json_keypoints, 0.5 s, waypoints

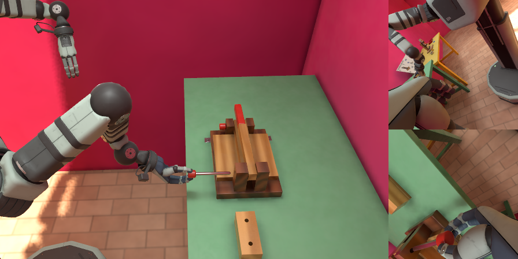R 500 -337 104, 74 -68 0, 6 6 -100, 16, tips 12 24 104, 20 53 105, 6 53 105, -8 36 47. L 462 262 217, -6 3 -100, 37 93 0, 73, tips 12 4 105, 18 -82 106, 3 -82 106, -11 -83 102. Base. Camera 80 -795 892, 50 52 -70, 71 -70 -1
{"right": {"points": [411.4, -256.2, 104.0, 498.8, -338.5, 122.1, 500.8, -336.3, 85.9], "thumb": [12.5, 24.2, 104.2], "index": [19.5, 53.3, 105.1], "middle": [5.6, 52.9, 104.9], "ring": [-8.3, 35.7, 46.6]}, "left": {"points": [469.2, 258.6, 336.6, 478.9, 305.1, 217.0, 444.7, 218.6, 216.7], "thumb": [12.1, 3.7, 104.7], "index": [17.8, -81.9, 105.5], "middle": [3.4, -82.0, 105.6], "ring": [-10.7, -82.7, 102.3]}, "base": [0.0, 0.0, 0.000]}

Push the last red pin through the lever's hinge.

{"right": {"points": [420.9, -265.7, 103.6, 509.4, -346.8, 114.4, 510.6, -345.5, 92.7], "thumb": [14.5, 39.9, 99.4], "index": [18.7, 45.1, 102.3], "middle": [5.2, 45.9, 102.2], "ring": [-8.3, 35.8, 46.5]}, "left": {"points": [469.3, 258.5, 336.6, 479.0, 305.1, 217.0, 444.7, 218.4, 216.7], "index": [17.9, -81.8, 105.8], "middle": [3.4, -81.8, 105.6], "ring": [-10.8, -82.5, 102.4]}, "base": [0.1, 0.1, 0.000]}
